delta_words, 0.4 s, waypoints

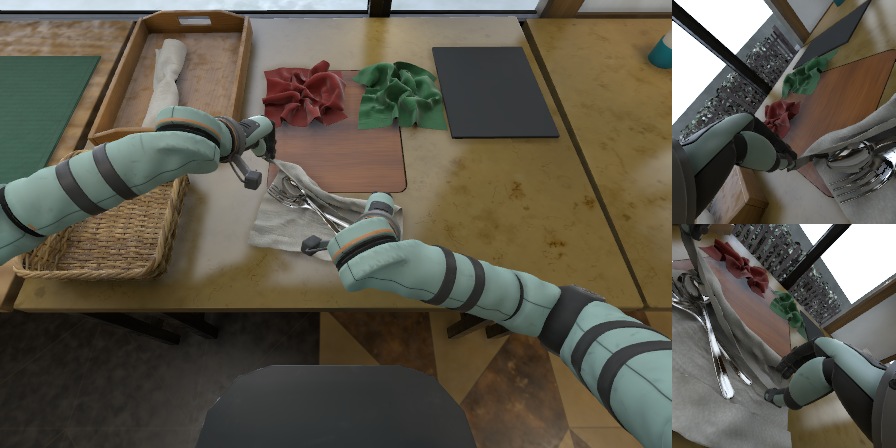R 66 504 263, 6 99 16, 34 -17 93, 25, tips 13 21 105, 18 58 105, 4 58 105. L -120 476 392, 8 98 16, -41 18 -89, 0, tips 9 -35 105, 16 -39 104, 2 -40 106. Base. Head 0 52. Camera 543, 0 89 46, 100 0 0

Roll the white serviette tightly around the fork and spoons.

R right 0 open 1t500500500i500500500m500500500 L left 1 up 19 near 3 tipnear 2 ccw 3 tipleft 1t505483494i501509496m502507497 B500500500
